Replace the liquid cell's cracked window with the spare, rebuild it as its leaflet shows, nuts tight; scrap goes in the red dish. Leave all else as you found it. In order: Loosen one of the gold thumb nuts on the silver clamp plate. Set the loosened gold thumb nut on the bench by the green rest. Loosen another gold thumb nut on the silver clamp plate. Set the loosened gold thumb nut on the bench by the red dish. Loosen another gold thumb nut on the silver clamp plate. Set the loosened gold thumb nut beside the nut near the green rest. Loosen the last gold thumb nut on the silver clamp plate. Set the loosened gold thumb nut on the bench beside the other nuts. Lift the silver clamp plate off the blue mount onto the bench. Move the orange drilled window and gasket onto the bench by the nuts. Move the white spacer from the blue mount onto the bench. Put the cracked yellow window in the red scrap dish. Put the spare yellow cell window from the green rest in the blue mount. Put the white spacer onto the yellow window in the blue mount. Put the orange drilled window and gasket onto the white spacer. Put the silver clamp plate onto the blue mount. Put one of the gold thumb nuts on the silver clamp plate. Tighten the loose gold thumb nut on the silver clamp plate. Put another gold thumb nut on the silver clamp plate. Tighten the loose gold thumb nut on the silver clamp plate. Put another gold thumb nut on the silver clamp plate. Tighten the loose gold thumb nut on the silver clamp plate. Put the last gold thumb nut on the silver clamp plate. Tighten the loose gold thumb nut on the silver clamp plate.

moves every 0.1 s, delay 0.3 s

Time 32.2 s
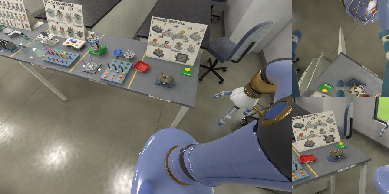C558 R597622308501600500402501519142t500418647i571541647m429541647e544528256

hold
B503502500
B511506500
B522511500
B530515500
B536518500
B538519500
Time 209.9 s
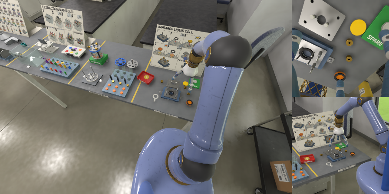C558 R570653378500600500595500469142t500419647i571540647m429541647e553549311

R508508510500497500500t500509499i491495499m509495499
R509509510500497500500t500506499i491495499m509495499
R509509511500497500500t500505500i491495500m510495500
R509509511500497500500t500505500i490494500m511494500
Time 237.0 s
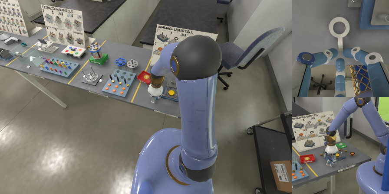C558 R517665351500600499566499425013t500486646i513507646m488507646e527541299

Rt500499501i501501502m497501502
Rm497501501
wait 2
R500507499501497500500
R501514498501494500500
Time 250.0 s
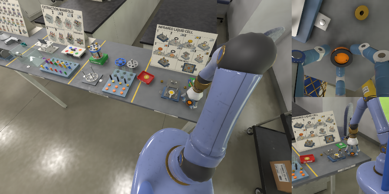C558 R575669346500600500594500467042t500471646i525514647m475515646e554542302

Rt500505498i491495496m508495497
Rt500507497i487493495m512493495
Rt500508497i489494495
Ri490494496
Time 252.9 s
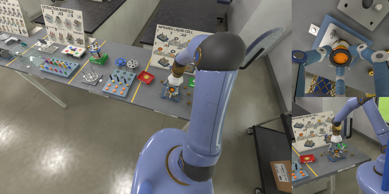C558 R547659365500600500595500468036t500474646i522513646m477513646e542543304

R502505500
R501505500500500501500
R500504499
R500504499
R500504500
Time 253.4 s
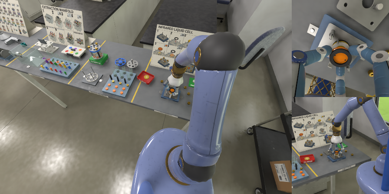C558 R548660365500600500595500468036t500474646i522513646m477513646e542543305

R500504500
R501505499t500506498i493497498
R501505499
R500498500
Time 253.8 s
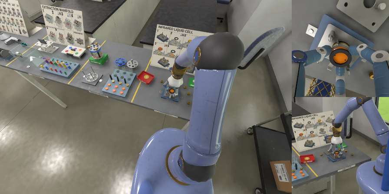C558 R548662365500600500595500468036t500474646i522512646m477513646e543544306

Ri491498497
hold
hold
hold
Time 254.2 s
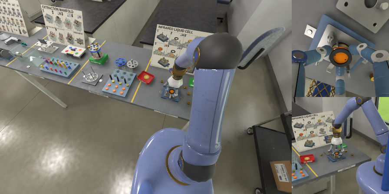C558 R548663365500600500595500468037t500474646i523512647m477513646e543545306

hold
R501498499
R501496499
R500493499
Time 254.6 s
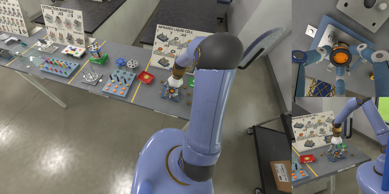C558 R548663365500600500595501468037t500474646i523512647m477513646e543544306

R500491499499500499500
hold
R500498500
hold
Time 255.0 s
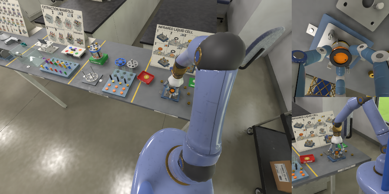C558 R548660365500600500595500468036t500474646i522513646m477513646e543544305

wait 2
R500502500
R500504501
R500505501
R500505500
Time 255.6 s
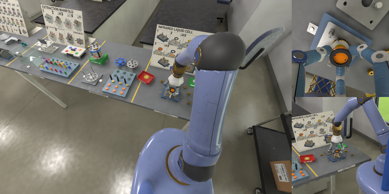C558 R548660365500600500595499468036t500474646i522513646m477513646e542543304

R500504499
R500504499
R500504499
R500499500
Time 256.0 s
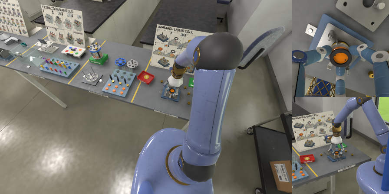C558 R548662365500600500595499468036t500474646i522513646m477513646e542544306

hold
hold
hold
hold
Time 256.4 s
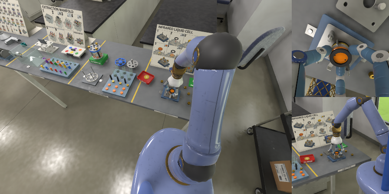C558 R548662365501600500595499468036t500474646i522512646m477513646e542544306

hold
R500498499
R500496499
R500494499501500501500
R499493499
hold
R500498500
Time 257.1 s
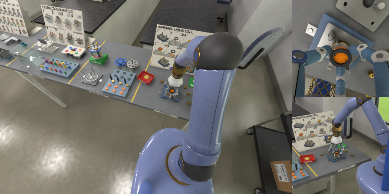C558 R548661365500600500595499468036t500474646i523513646m477513646e542544305

hold
hold
hold
R500502501
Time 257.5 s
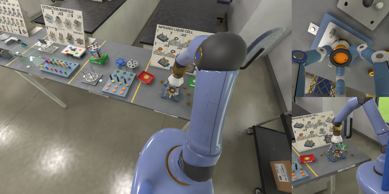C558 R548659364500600500595501468036t500474646i522513646m477513646e543543304

R500505501
R500505500
R500504499
R500504499
R500505500
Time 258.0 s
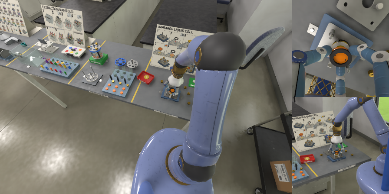C558 R548661365500600500595501468036t500474646i522513646m477513646e543543305

R500505500
R500504499i491499498m507495497
R500499500
R500498500
